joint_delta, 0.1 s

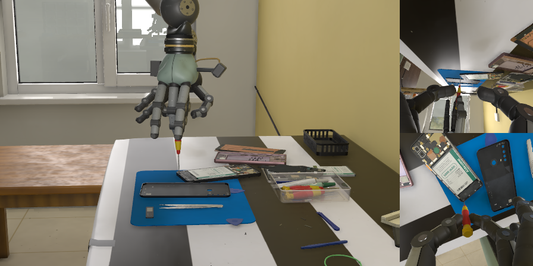R joints 95 -14 -119 100 -65 2 -49, 330 86 801, -2 -10 -100, -30 -95 10, 5, tips 0 -13 144, 23 78 145, 0 10 146, -23 78 145. L joints 76 80 -119 112 -29 23 -63, 347 263 786, 0 -71 -70, 100 0 0, 29, tips 0 25 129, 23 -102 129, 0 -22 131, -23 -103 129. Torso joints 726. Base. Camera 307 -1061 1051, 6 97 -22, 100 -6 0

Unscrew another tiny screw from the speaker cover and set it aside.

R499486495505490476229495t500518492i500500499m500469481r500500500 L500499499499501501500501t500501500i500500500m500500500r500501501
